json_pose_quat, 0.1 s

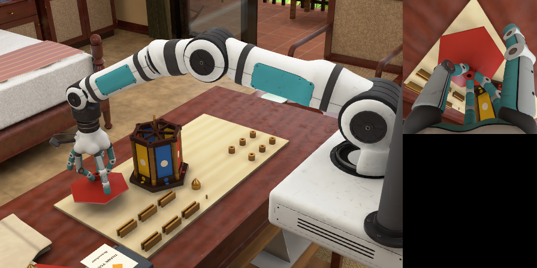R 749 161 103, 0 0 -100, -10 -100 0, 17, tips 0 -17 146, 91 -30 144, 9 13 146, -10 14 146, -90 -29 144. Base. Camera -240 875 875, 56 -67 -49, -78 -62 -4
{"arm": {"position": [0.749, 0.161, 0.103], "rotation": [0.001, -0.999, 0.050, 0.000], "gripper": 0.017, "thumb": [0.000, -0.017, 0.146], "index": [0.091, -0.030, 0.144], "middle": [0.009, 0.013, 0.146], "ring": [-0.010, 0.014, 0.146], "little": [-0.090, -0.029, 0.144]}, "base": [0.000, 0.000, 0.000]}

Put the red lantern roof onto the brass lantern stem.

{"arm": {"position": [0.747, 0.156, 0.155], "rotation": [0.001, -0.999, 0.054, -0.001], "gripper": 0.001, "thumb": [0.000, 0.007, 0.130], "index": [0.089, -0.029, 0.145], "middle": [-0.003, -0.005, 0.132], "ring": [0.002, -0.005, 0.132], "little": [-0.089, -0.029, 0.145]}}
